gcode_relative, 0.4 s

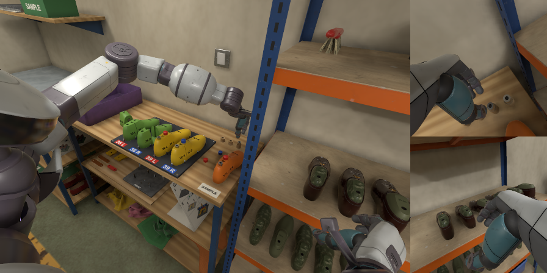R 690 -281 1082, 39 58 -72, 90 -38 19, 80, tips 21 8 153, 30 108 155, 6 108 154. L 910 296 942, 2 3 -100, -89 -46 -3, 25, tips 21 -35 153, 30 -81 154, 6 -81 155. Base. Camera 268 -335 1514, 47 68 -57, 84 -54 4

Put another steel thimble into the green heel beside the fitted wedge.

T1 G91 G1 X0.0 Y0.0 Z0.0 A0.0 B0.0 C0.0 S79.6
T2 G91 G1 X0.1 Y-0.3 Z-6.1 A-0.1 B-0.2 C-0.1 S25.4
